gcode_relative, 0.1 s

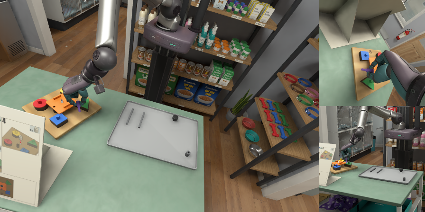R 667 -123 106, -6 -5 -100, 64 -77 0, 3, tips 16 33 124, 16 58 126, 7 45 66, -10 41 59, -21 40 53. Base. Camera 997 253 633, -69 -11 -72, -36 91 21

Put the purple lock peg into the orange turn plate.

G91 G1 X2.6 Y-6.9 Z2.3 A-2.2 B2.3 C2.4 S0.0
M100 (thumb) 0.0 -1.0 0.0
